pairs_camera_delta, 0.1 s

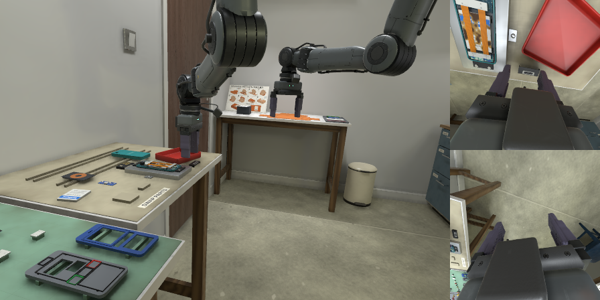R 234 -140 1042, -4 97 24, 97 -2 26, 94. L -115 5 880, -4 97 24, 27 -22 94, 60. Base. Camera 268, 4 -97 -24

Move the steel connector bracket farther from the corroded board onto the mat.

R: position x=+0 y=+0 z=+0 | L: position x=-37 y=-3 z=-20 rotation rx=-0.1 ry=+0.0 rz=+0.0 grip=-6 | base forward=+0 left=+0 turn_left=+0.0
